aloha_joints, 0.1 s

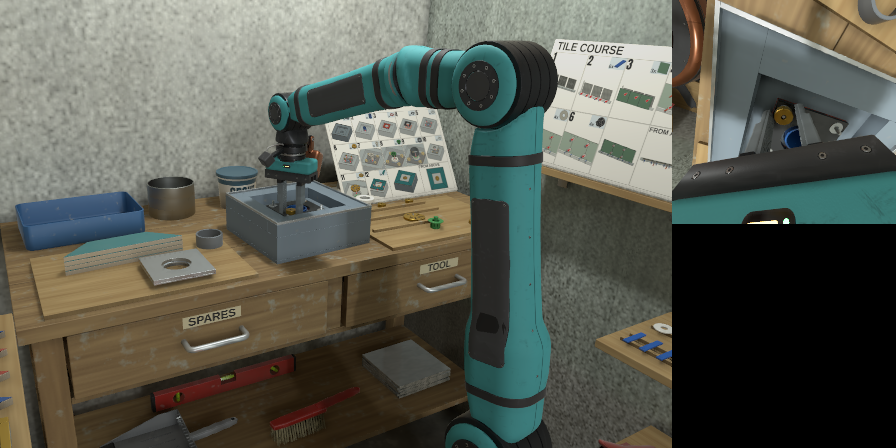R joints -7 3 104 0 73 61, 674 70 88, 0 0 -100, 81 58 0, 31. Camera -466 682 517, 79 -51 -34, -53 -85 3
[-0.115, 0.053, 1.814, -0.002, 1.273, 1.062, 0.28]

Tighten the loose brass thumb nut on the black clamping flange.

[-0.113, 0.052, 1.814, 0.000, 1.271, 0.419, 0.28]
